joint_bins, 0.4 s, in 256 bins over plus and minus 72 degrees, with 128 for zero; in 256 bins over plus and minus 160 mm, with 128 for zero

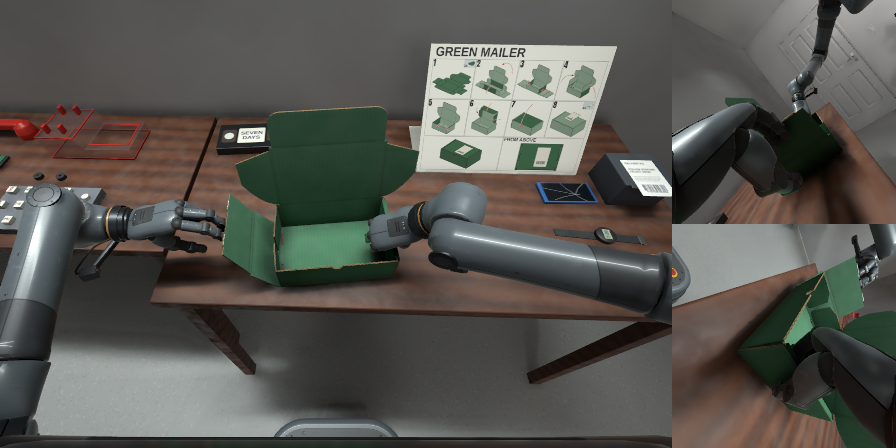R joints 36 62 -67 117 53 -37 -38, 506 -108 35, 45 -8 -89, -8 99 -12, 5, tips 16 33 124, 24 55 123, 6 53 124, -14 43 56. L joints 3 33 10 91 112 -91 -81, 470 247 100, 10 -67 -73, -10 72 -68, 52, tips 17 -13 123, 27 -81 125, 6 -82 125, -13 -41 66. Torso joints 675. Base. Head 0 54. Camera 120 1 640, 58 0 -81, 0 -100 0

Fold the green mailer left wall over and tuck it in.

128 128 128 129 128 128 128 0 128 128 128 128 128 128 128 128 128 128 128 128 128 121 121 138 127 139 134 137 128 128 128 128 128 128 128 128 128 128 128 128 127 128 128 128 128 128
